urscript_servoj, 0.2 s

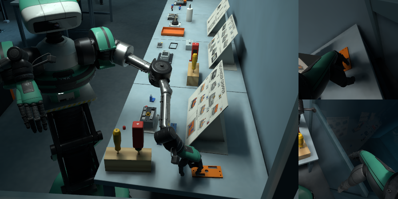R joints 87 57 -53 141 -106 106 -106, 359 -139 299, -1 0 -100, 100 1 -1, 96, tips 15 -12 123, 21 106 124, 4 106 125, -13 107 122, -28 104 102. L joints 78 40 -90 69 45 -85 107, 605 346 27, 1 1 -100, -33 -94 -1, 28, tips 15 -16 124, 15 -75 125, 6 -43 74, -10 -40 66, -22 -39 59. Torso joints 297. Base. Camera 1209 -144 883, -74 37 -55, 45 89 0
servoj([1.5129, 0.9887, -0.9321, 2.4574, -1.8579, 1.8431, -1.8523]) # right
rq_move(0) # right
set_thumb([0.015, -0.012, 0.123]) # right
set_index([0.021, 0.106, 0.124]) # right
set_middle([0.004, 0.106, 0.125]) # right
set_ring([-0.013, 0.107, 0.122]) # right
set_little([-0.028, 0.104, 0.102]) # right
servoj([1.3684, 0.6966, -1.5689, 1.2082, 0.7849, -1.4919, 1.8645]) # left
rq_move(180) # left
set_thumb([0.015, -0.016, 0.124]) # left
set_index([0.015, -0.075, 0.125]) # left
set_middle([0.006, -0.043, 0.074]) # left
set_ring([-0.010, -0.040, 0.066]) # left
set_little([-0.022, -0.039, 0.059]) # left
set_torso([0.297])
set_base([0.000, 0.000, 0.0000])

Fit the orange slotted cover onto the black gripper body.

servoj([1.3710, 0.7367, -1.5544, 1.1764, 0.7913, -1.4303, 1.7735]) # left
rq_move(179) # left
set_index([0.015, -0.077, 0.125]) # left
set_ring([-0.010, -0.040, 0.065]) # left
